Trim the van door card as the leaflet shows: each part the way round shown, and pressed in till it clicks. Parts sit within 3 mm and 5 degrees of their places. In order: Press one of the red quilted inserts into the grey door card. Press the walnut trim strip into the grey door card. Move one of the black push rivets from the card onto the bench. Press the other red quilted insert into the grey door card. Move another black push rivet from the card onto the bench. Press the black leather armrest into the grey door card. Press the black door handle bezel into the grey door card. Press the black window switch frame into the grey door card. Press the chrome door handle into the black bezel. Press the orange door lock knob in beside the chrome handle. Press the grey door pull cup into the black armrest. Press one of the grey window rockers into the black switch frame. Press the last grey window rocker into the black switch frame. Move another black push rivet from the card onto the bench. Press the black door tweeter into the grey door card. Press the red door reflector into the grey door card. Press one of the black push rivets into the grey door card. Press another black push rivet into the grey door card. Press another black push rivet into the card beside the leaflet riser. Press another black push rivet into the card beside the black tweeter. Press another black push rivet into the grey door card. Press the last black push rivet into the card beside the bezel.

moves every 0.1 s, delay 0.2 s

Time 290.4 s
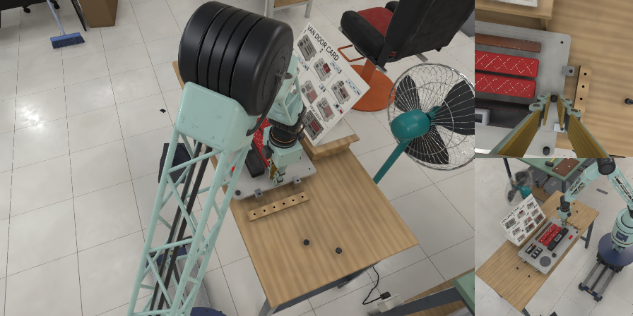C556 R543744388500600499538499407018e508566326

hold
hold
hold
hold
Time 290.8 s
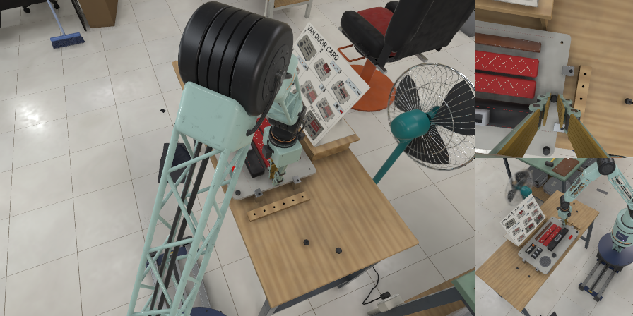C556 R543744388501600499538499407018e508566326

hold
hold
R500500500500500500514
R500500500500500500513
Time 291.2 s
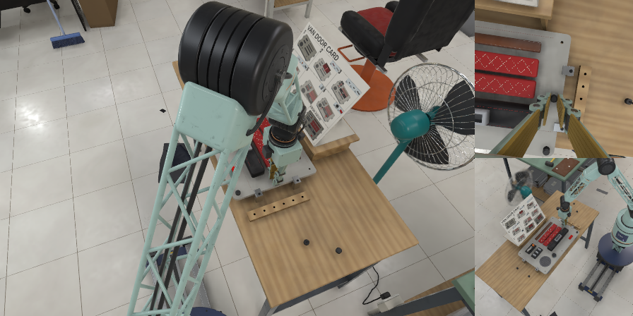C556 R543744388500600499538499407018e508566326

hold
hold
R500497500
R502487498501500501500
